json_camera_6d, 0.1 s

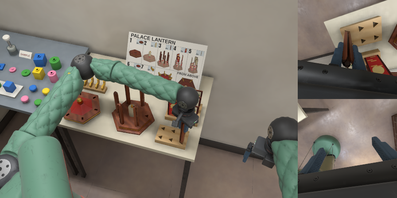R 379 224 964, 2 63 77, 87 38 -33, 110. L 153 127 1289, 1 63 77, -68 -56 47, 20. Base. Camera 1236, -2 -63 -78
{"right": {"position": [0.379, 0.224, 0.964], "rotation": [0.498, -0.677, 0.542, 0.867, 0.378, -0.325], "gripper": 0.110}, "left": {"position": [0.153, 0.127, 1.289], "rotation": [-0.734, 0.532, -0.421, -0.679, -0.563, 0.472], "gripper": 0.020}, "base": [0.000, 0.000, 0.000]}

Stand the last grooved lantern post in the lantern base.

{"right": {"position": [0.379, 0.224, 0.964], "rotation": [0.498, -0.677, 0.542, 0.867, 0.378, -0.325], "gripper": 0.110}, "left": {"position": [0.139, 0.095, 1.271], "rotation": [-0.725, 0.539, -0.428, -0.688, -0.557, 0.465], "gripper": 0.000}, "base": [0.000, 0.000, 0.000]}
